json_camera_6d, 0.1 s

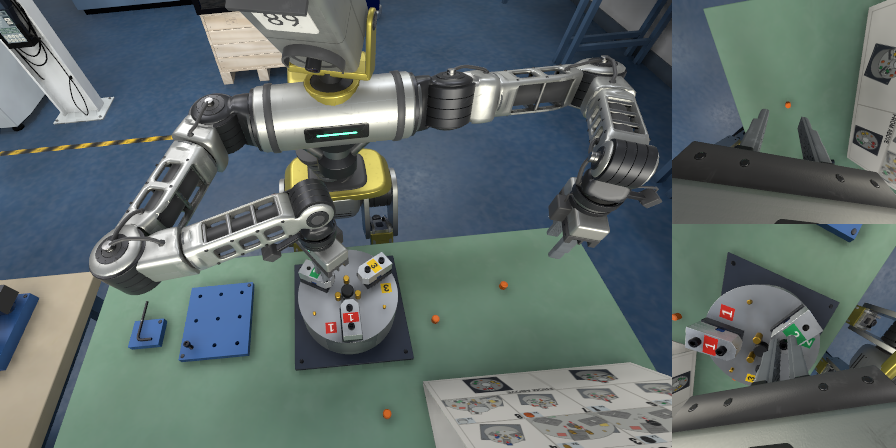R -26 95 686, 5 60 80, -63 -59 49, 12. L 425 34 657, 6 58 81, -28 79 -54, 42. Base. Camera 757, -6 -58 -81
{"right": {"position": [-0.026, 0.095, 0.686], "rotation": [-0.771, 0.531, -0.351, -0.634, -0.595, 0.494], "gripper": 0.012}, "left": {"position": [0.425, 0.034, 0.657], "rotation": [0.958, 0.195, -0.210, -0.280, 0.790, -0.545], "gripper": 0.042}, "base": [0.000, 0.000, 0.000]}

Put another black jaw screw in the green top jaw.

{"right": {"position": [-0.027, 0.095, 0.685], "rotation": [-0.771, 0.531, -0.351, -0.634, -0.595, 0.494], "gripper": 0.027}, "left": {"position": [0.424, 0.034, 0.657], "rotation": [0.957, 0.197, -0.211, -0.283, 0.789, -0.545], "gripper": 0.042}, "base": [0.000, 0.000, 0.000]}
